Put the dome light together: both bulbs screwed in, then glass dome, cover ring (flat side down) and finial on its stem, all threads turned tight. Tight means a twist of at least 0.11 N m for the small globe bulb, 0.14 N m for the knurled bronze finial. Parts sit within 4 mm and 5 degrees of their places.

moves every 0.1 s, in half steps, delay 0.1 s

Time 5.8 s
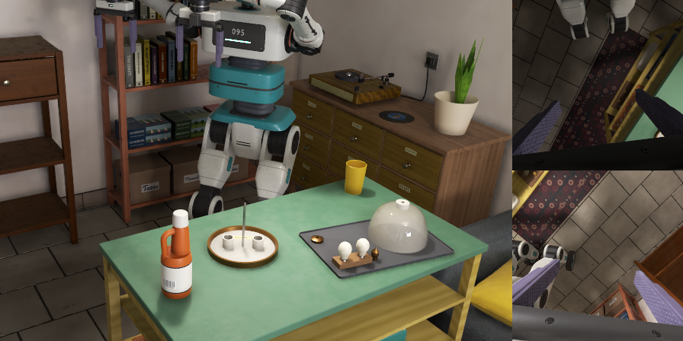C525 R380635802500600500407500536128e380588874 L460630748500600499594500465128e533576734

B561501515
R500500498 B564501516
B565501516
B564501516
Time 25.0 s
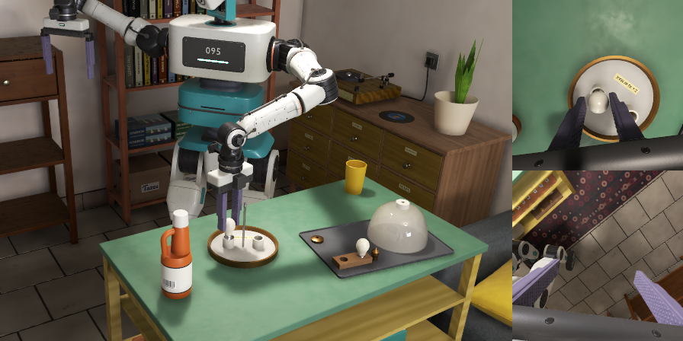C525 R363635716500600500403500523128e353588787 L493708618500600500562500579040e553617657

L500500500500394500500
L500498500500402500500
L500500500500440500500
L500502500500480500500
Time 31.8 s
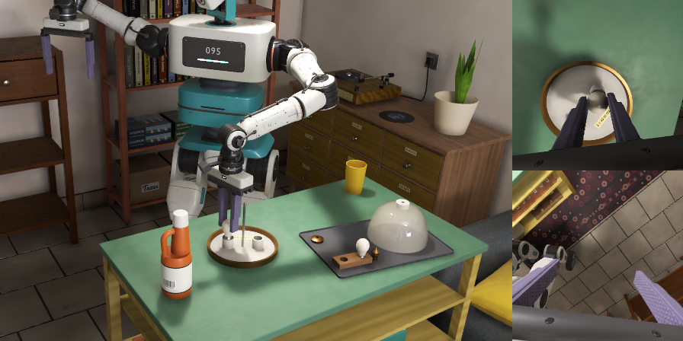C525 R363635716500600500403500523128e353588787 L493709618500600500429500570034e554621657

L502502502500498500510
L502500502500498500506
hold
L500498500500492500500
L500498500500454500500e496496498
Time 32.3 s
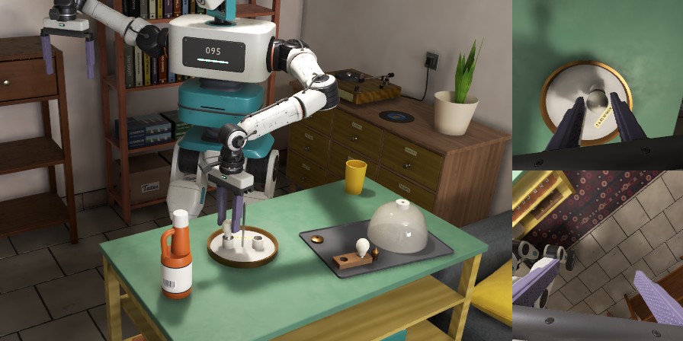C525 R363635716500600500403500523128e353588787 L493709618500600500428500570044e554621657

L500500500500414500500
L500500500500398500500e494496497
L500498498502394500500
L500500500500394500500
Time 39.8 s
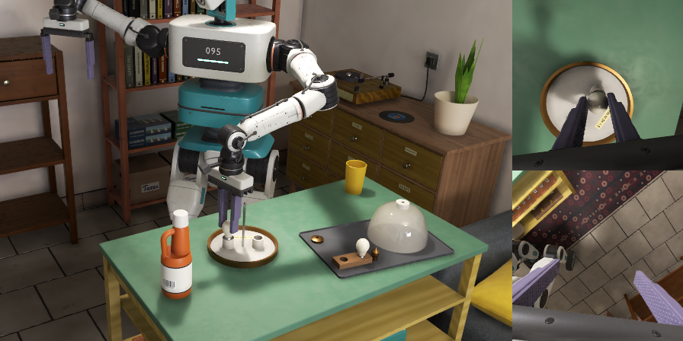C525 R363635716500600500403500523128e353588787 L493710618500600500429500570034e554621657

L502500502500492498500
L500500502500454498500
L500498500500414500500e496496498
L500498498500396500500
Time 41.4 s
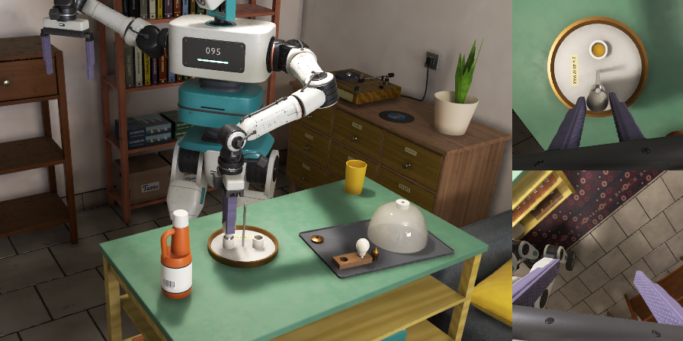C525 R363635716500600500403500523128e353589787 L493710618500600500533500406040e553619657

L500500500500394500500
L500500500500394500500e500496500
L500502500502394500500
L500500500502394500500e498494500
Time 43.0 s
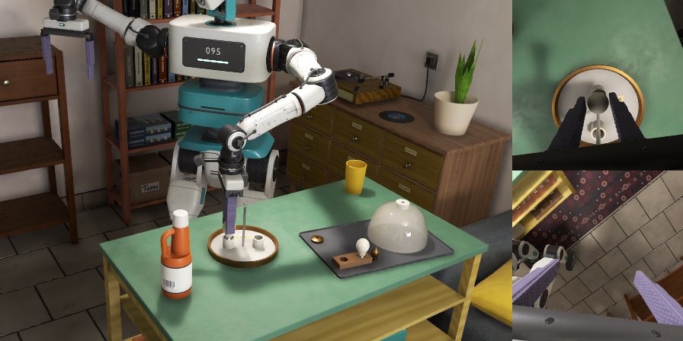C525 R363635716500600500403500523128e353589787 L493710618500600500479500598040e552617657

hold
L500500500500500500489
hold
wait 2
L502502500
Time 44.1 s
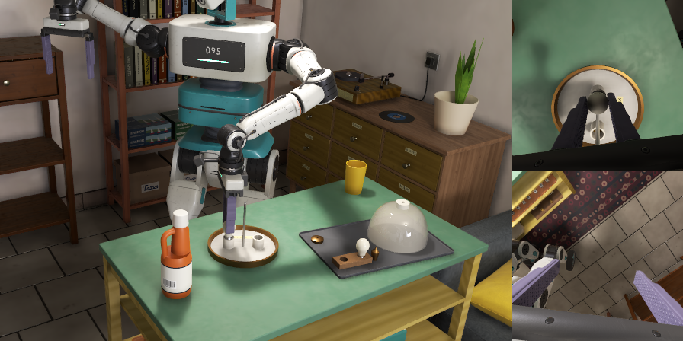C525 R363635716500600500403500523128e353588787 L493710618500600500479500598034e552617657

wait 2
L502522500500506500500
L502522500500540500500
L502522500500574500500
L502522500500588500500
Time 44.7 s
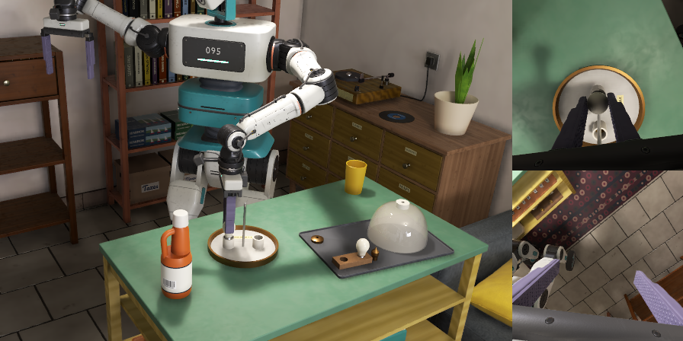C525 R363635716500600500403500523128e353589787 L493710618500600500491500600034e552617657

L502522500500592500500
L502522498500592500500
L502522498500592500500
L500520498500592500500
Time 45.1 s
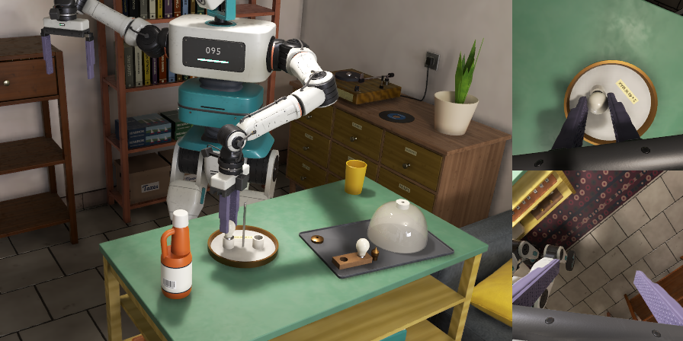C525 R363635716500600500403500523128e353589787 L493710618500600500556500583034e553619657

L500520498500592500500
L500520498500594500500
L500518496500582500500
L500518496500556500500
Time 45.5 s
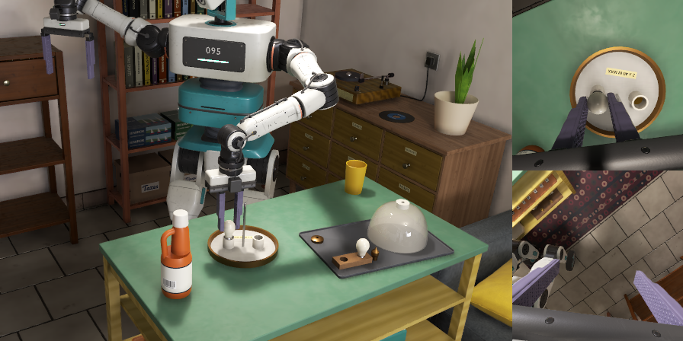C525 R363635716500600500403500523128e353589787 L493710618500600500596500527034e553621657

L498518496500538500500
L498518496500532500500
L498520496500532500500
L498520498500532500500
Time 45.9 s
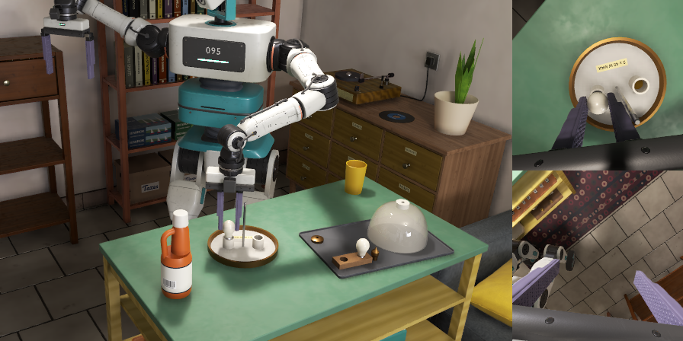C525 R363635716500600500403500523128e353589787 L493710618500600500600500493034e553622657

L498520498500532500500
L498518498500532500500
L498520498500532500500
L498518498500530500500
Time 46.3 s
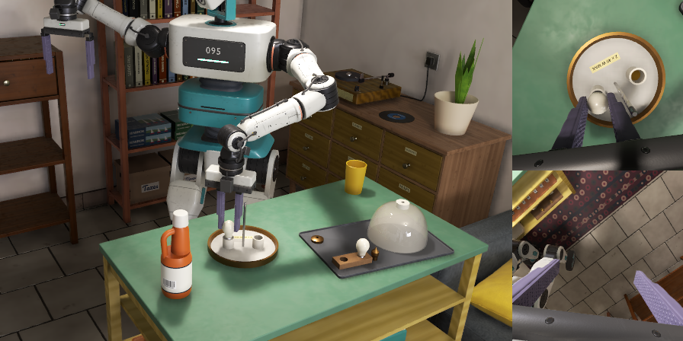C525 R363635716500600500403500523128e353589787 L494710618500600500595500470034e554622657

L498518498500530502500
L498518498500532502500
L496520498500532500500
L496520498500532502500
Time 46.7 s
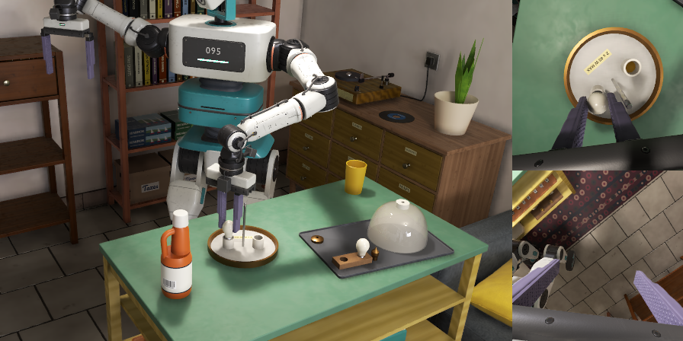C525 R363635716500600500403500523128e353589787 L494710618500600500586500449034e554622657

L496520498500540502500
L496520498500562502500
L496520498500580502500
L496518498500566502500
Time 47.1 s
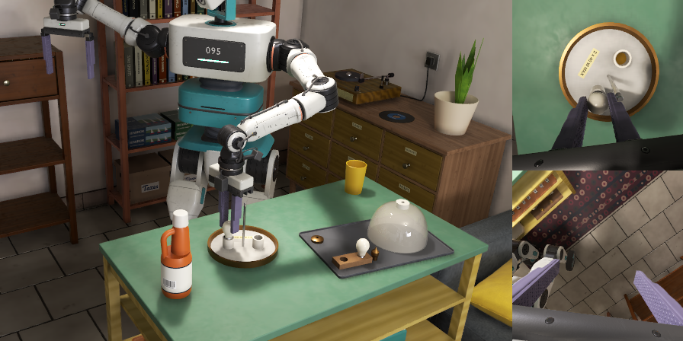C525 R363635716500600500403500523128e353588787 L494710618501600500564500423034e554623657

L496520500500540502500
L496520500500526502500
L496520500500524502500
L496518500500522502500
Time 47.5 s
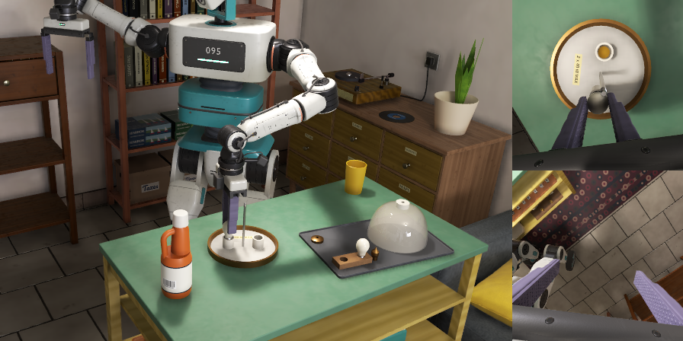C525 R363635716500600500403500523128e353588787 L494710618501600500532500405034e554624658

L496518500500522502500
L496520500500536502500
L496518500500554502500
L496518500500548502500
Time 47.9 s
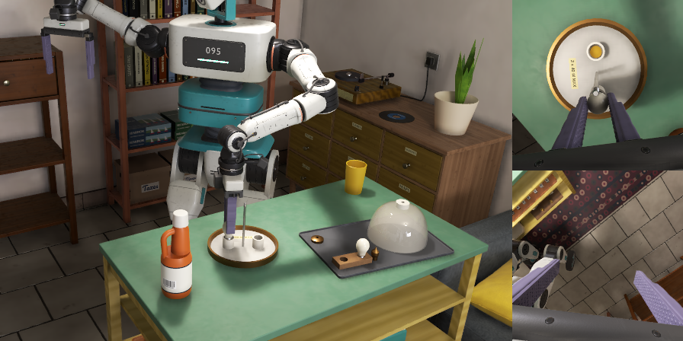C525 R363635716500600500403500523128e353589787 L494710618501600500512500401034e554624658

L496518500500532502500
L496518500500526502500
L496520502500524500500
L500502498500494500500
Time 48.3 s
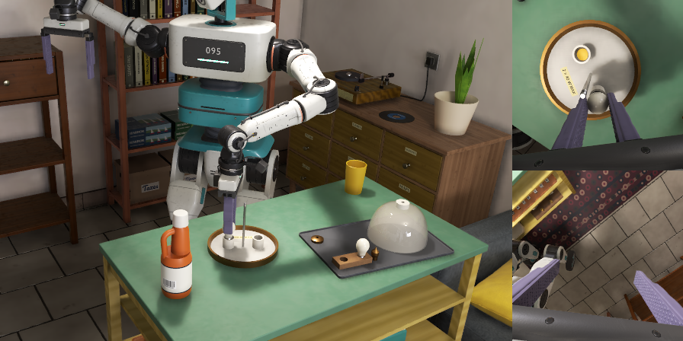C525 R363635716500600500403500523128e353589787 L494710618500600500484500401034e554624658

hold
hold
hold
hold
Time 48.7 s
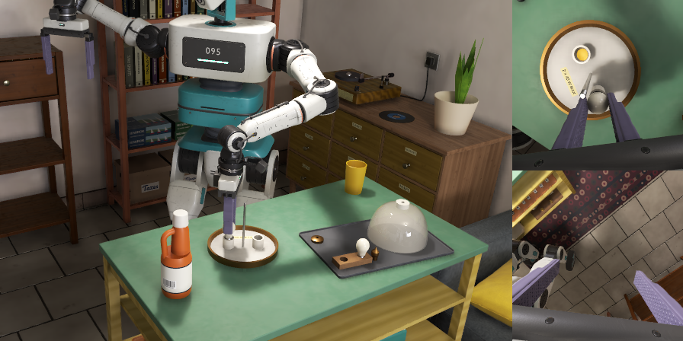C525 R363635716500600500403500523128e353589787 L494710618501600500486500401034e554624658

L500504500500504500500
L500508500500516500500
L500512500500528500500
L500516500500534500500
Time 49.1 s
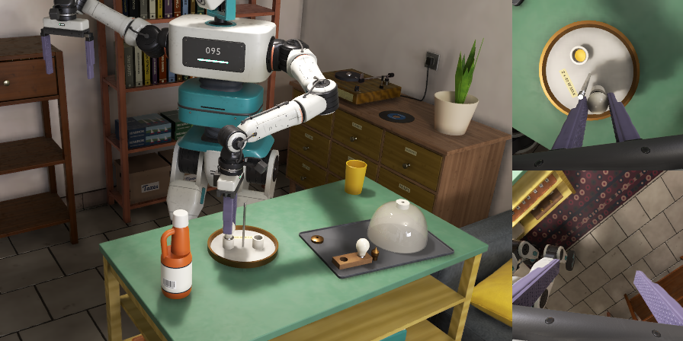C525 R363635716500600500403500523128e353588787 L494710618501600500479500402034e554624658

L500518500500536500500
L500518500500536500500
L500518500502536500500
L502518500500538500500
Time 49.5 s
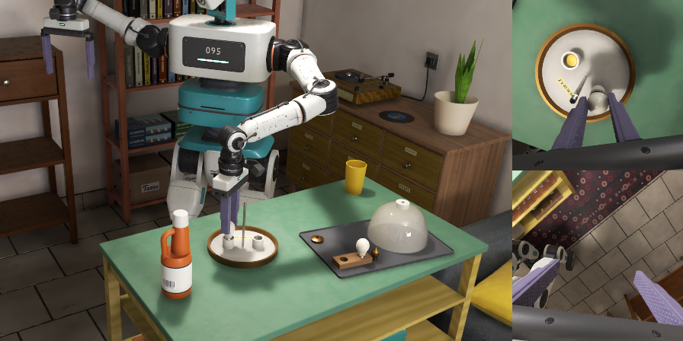C525 R363635716500600500403500523128e353588787 L494711618500600500456500410035e554625658

L502518502500534500500
L504518502500522498500
L504518502500512498500
hold
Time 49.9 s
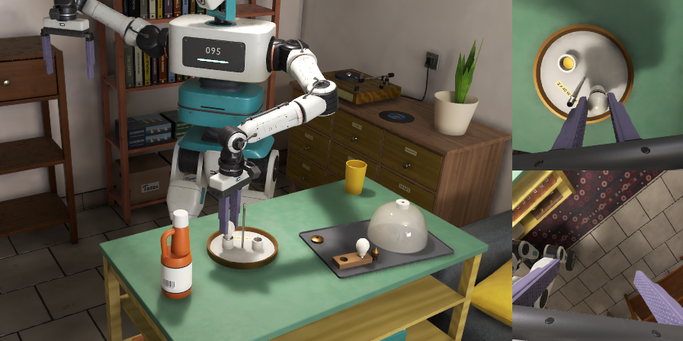C525 R363635716500600500403500523128e353589787 L493711617500600499441499419034e554625658

hold
L504510502502506498510
L504502502502506498506
L502500502
L502500502
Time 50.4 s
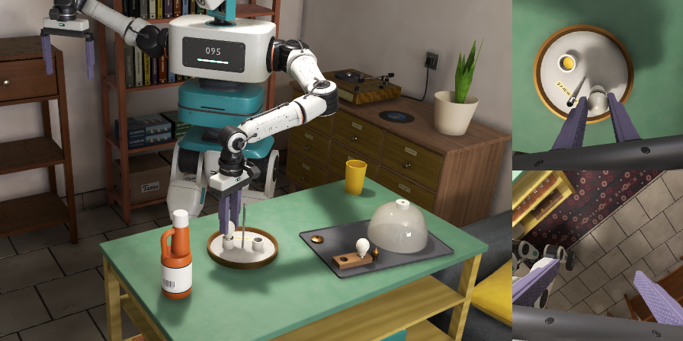C525 R363635716500600500403500523128e353589787 L494711617500600500440500420038e555625658

hold
hold
L500500500500500500500
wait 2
L500486500500500500513
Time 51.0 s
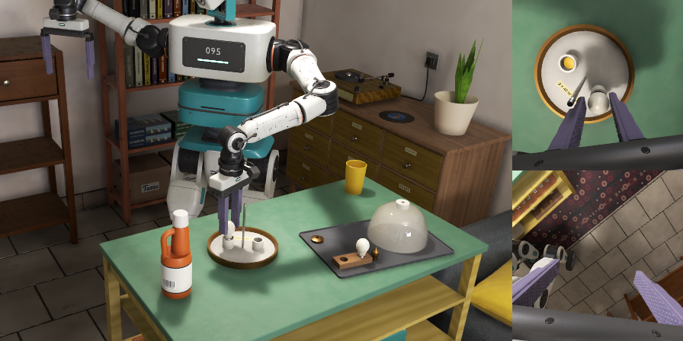C525 R363635716500600500403500523128e353588787 L494711618500600500439500420040e554625658

L500468500
L500440500
L500418500e514458501
L500410500e512452501
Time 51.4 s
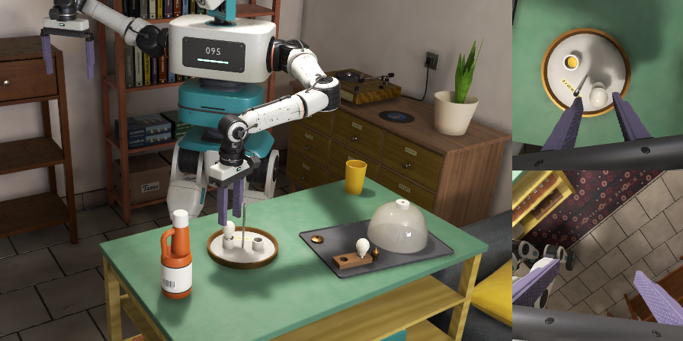C525 R363635716500600500403500523128e353588787 L494701618500600500439500420053e556622658

L502416500e510458503
L512436499500494500500
L530458497500484500500
L561478492502470500500
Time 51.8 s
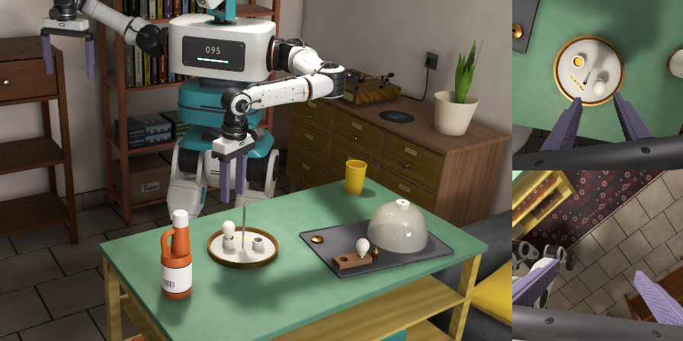C525 R363635716500600500403500523128e353588787 L496684618500600499442499418053e558613658

L586490489502460500500
L600502490500454500500
L602508488500450500500e569498533
L602514488500450500500
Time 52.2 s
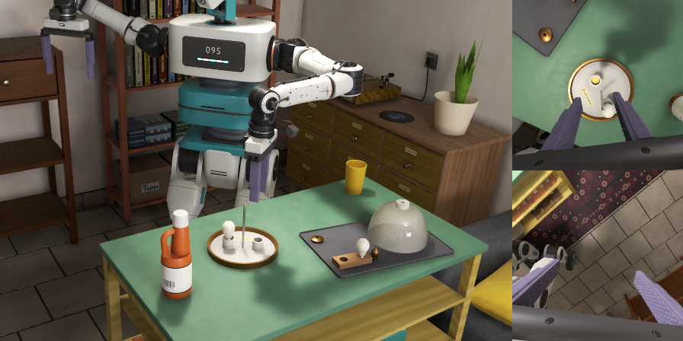C525 R363635716500600500403500523128e353588787 L515683616500600500471500404053e571613663

L600516488500452498500
L600518490500452498500
L600520488500452500500
L600522488500452500500
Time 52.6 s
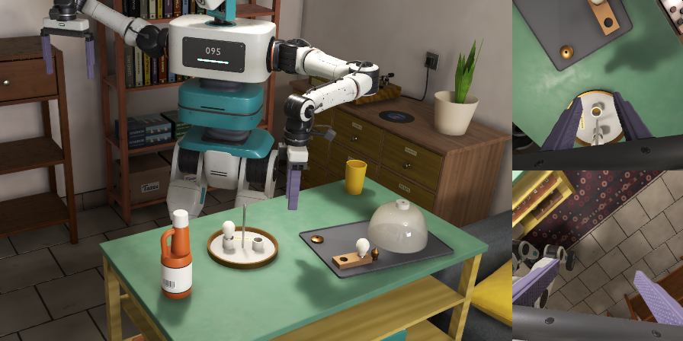C525 R363635716500600500403500523128e353589787 L537686613500600500509500400053e584614670

L600526488500452500500e533506530
L600528490500454500500e529502527
L598528490500454500500
L596532490500454498500
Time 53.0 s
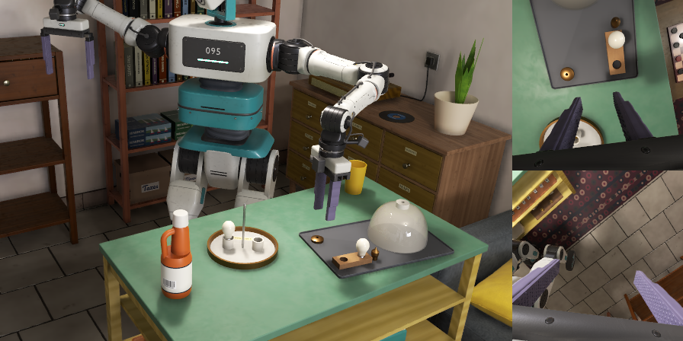C525 R363635716500600500403500523128e353589787 L560692611499600500544500410053e592615677

L594536488500454498500
L590540489500458500500
L577542492500464500500
L553538495498474498500
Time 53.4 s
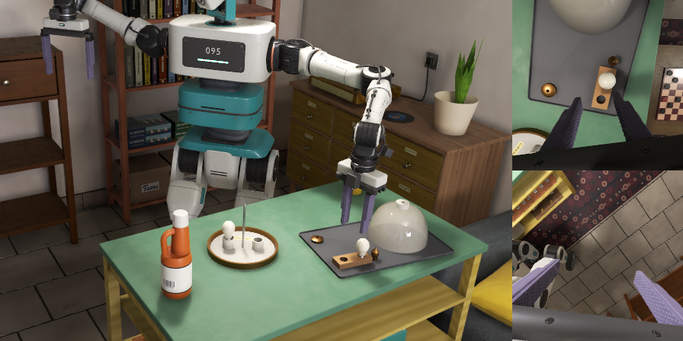C525 R363635716500600500403500523128e353589787 L580701608499600500571501430053e595619680

L524530497498488498500
L508516499500496498500
hold
L500500500500500500500
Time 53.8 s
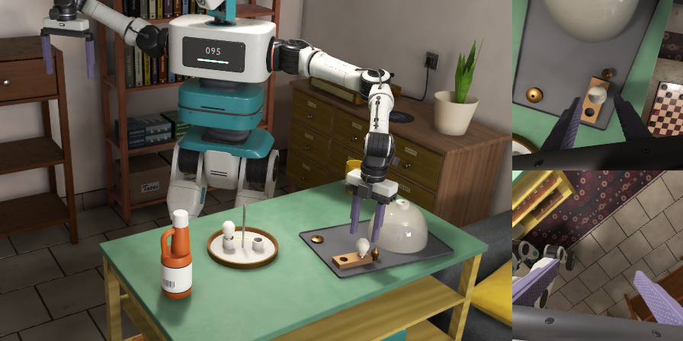C525 R363635716500600500403500523128e353589787 L585706608500600500578500437053e595621680

hold
hold
L502502500
L504506502
L502510502
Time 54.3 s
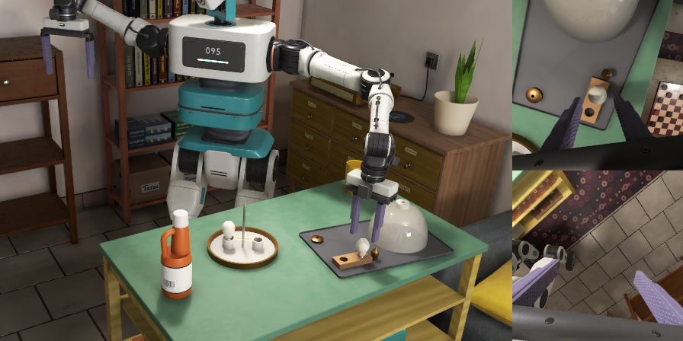C525 R363635716500600500403500523128e353589787 L585706608500600500578500437053e595621680

L500510500
L500510498
L500510500
L498510500
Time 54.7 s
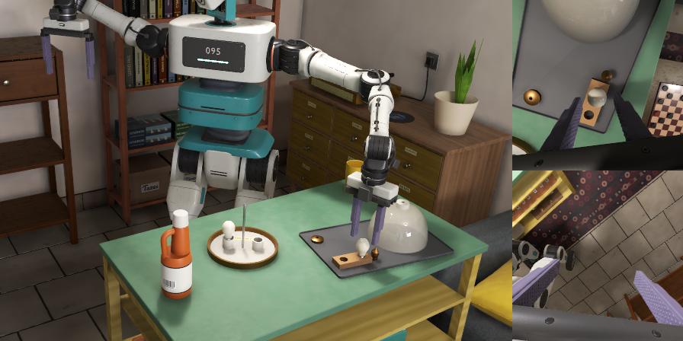C525 R363635716500600500403500523128e353589787 L586708608500600500578500437053e595622680

L500510500
L500510500
L500510500
L500510500
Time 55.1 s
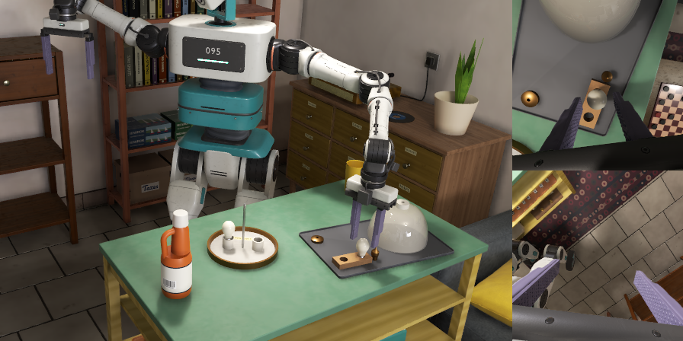C525 R363635716500600500403500523128e353589787 L586710608500600500578500437053e594623680

L500510500
L500512500
L500512500
L500510500e498496500
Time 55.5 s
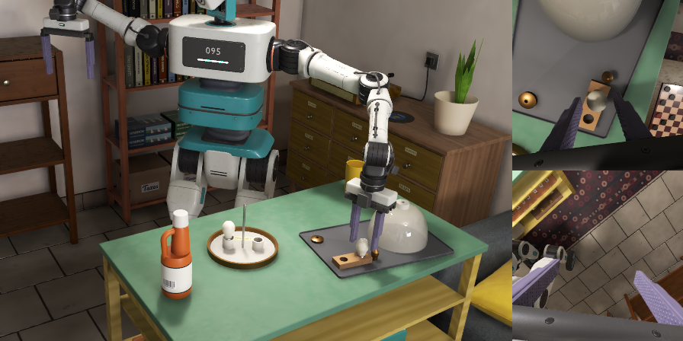C525 R363635716500600500403500523128e353589787 L586713608500600500577500437053e594624680

L500508500
hold
L500502500
hold
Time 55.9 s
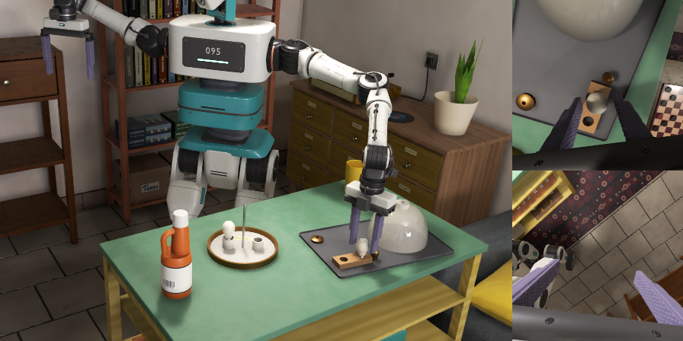C525 R363635716500600500403500523128e353589787 L586715608500600500577500437053e593624679

hold
L500500500500500500476
hold
hold
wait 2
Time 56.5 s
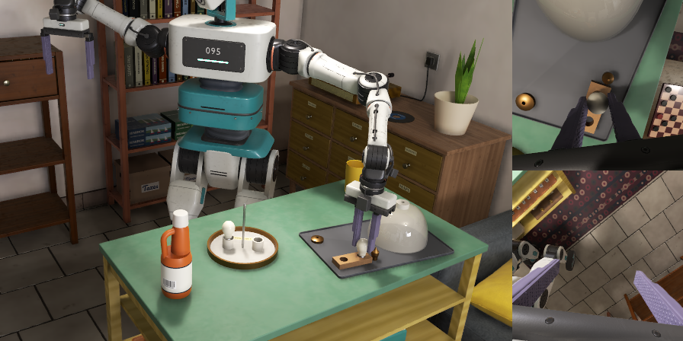C525 R363635716500600500403500523128e353589787 L586715608500600500577500437034e593624679

hold
L500500500500500500494
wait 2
L500486500
L500470500
L496456500500496500500
L488452501500488500500
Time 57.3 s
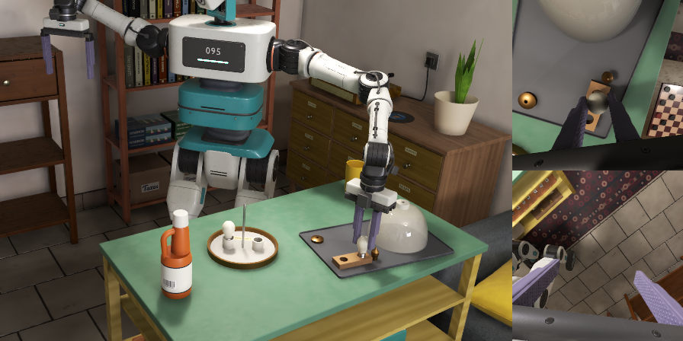C525 R363635716500600500403500523128e353589787 L586711608500600500578500437034e594623680

L463456504500464500500
L435464509500436500500
L417474509500418500500e495486493
L408482511502408500500e486484484
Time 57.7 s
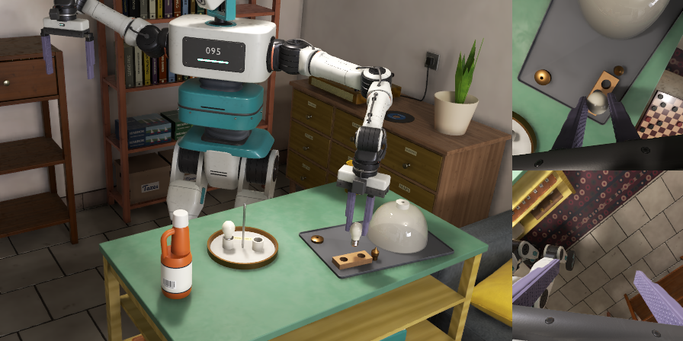C525 R363635716500600500403500523128e353589787 L578702609500600499592499461034e596619681

L404486512502404502500
L402490512500404502500
L404492510500404502500
L404496510502404502500
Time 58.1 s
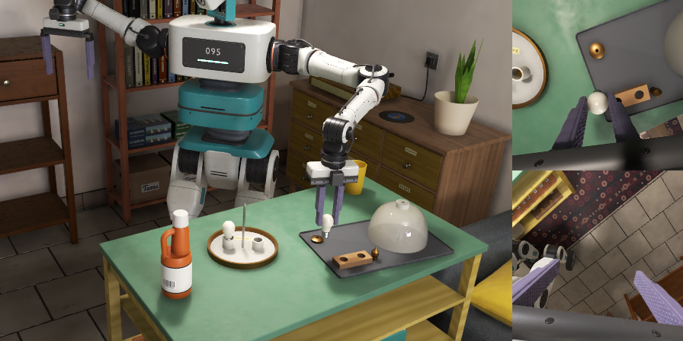C525 R363635716500600500403500523128e353589787 L557699611500600499595500530034e592617677

L404498510500402502500
L404502512500402500500e461494470
L404506512500404500500
L406508510500406502500
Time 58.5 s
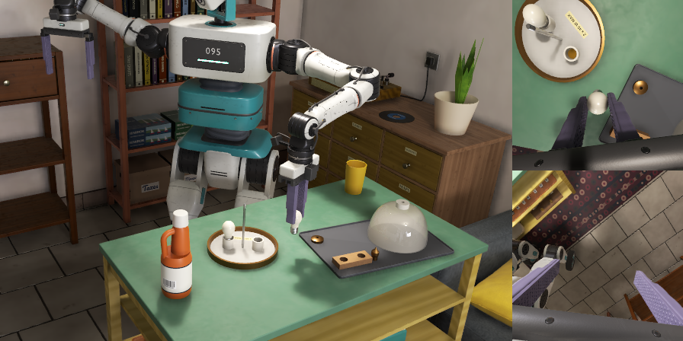C525 R363635716500600500403500523128e353589787 L535698614500600500550500587034e583617670

L415518509500412502500
L427524508500424502500
L455526505500454500500
L484524502500482500500
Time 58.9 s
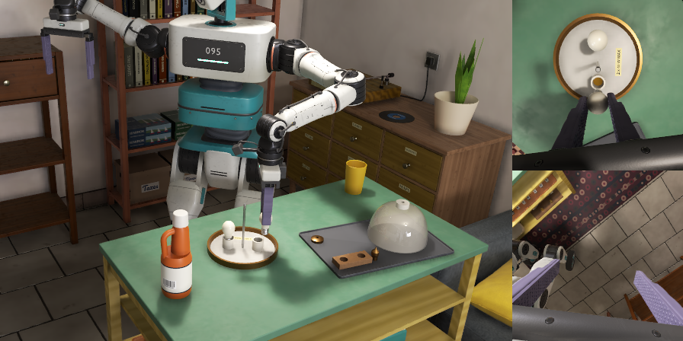C525 R363635716500600500403500523128e353589787 L516702616500600500487500599034e573619664

L498516502500494502500
Le502492500
hold
hold
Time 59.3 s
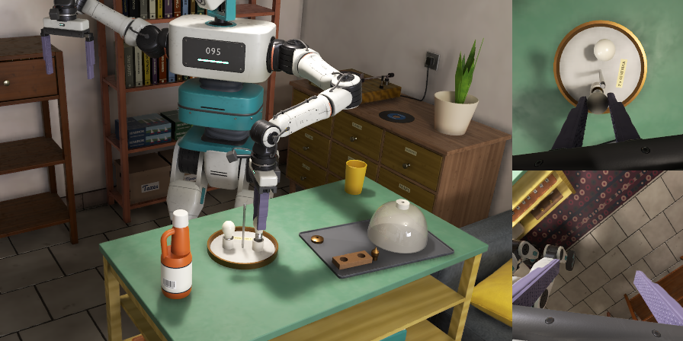C525 R363635716500600500403500523128e353589787 L514705616500600500478500598034e571620663

hold
L498504500
L496506500
L496508498
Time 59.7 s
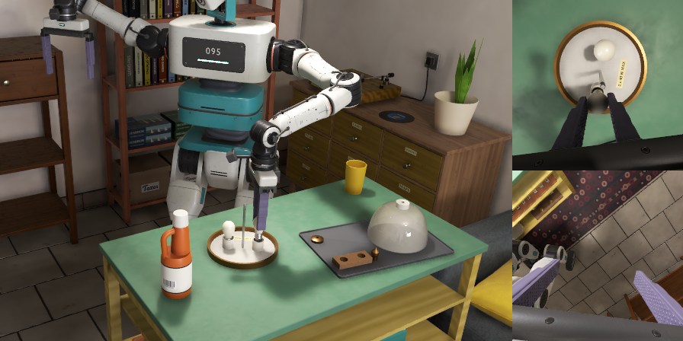C525 R363635716500600500403500523128e353589787 L514706616500600500478500598034e571620663

L498510498
L500510500
L500510500
L500510500
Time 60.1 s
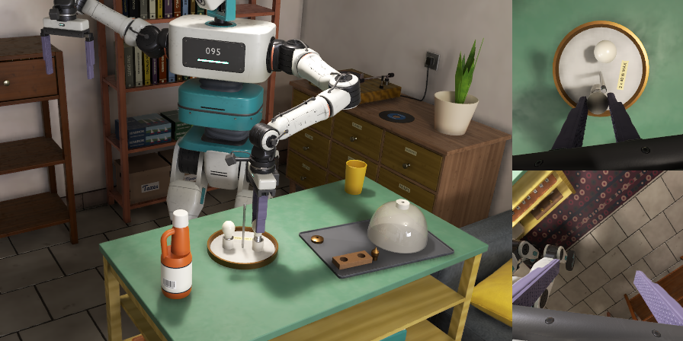C525 R363635716500600500403500523128e353589787 L514708616500600500478500598034e570621662

L500510500
L500514500
L500500500
hold
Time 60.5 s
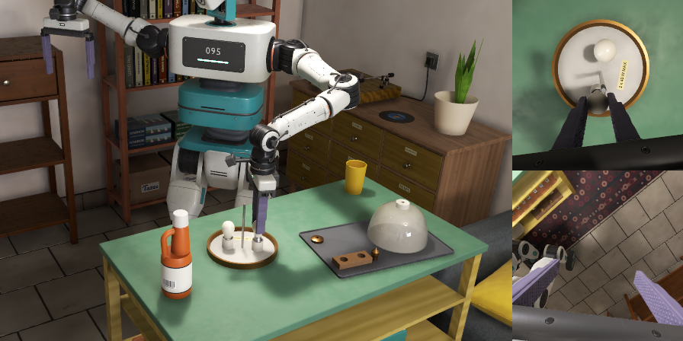C525 R363635716500600500403500523128e353589787 L514708616500600500478500598034e570622662

hold
hold
hold
hold
L500502500500546500500
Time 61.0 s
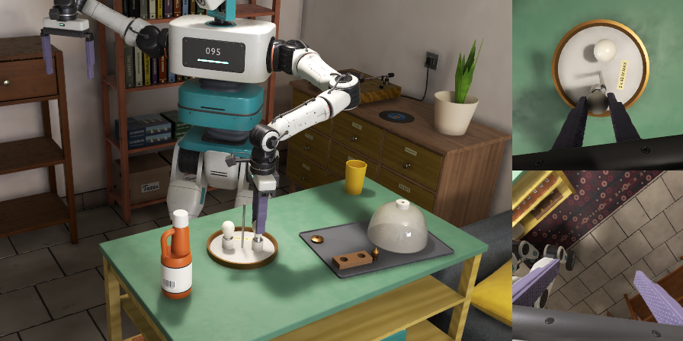C525 R363635716500600500403500523128e353589787 L514708616500600500478500598034e570622663

L500504500500592500500
L500504500500608500500e496498498
L500506500500610500500
L500506500500610500500
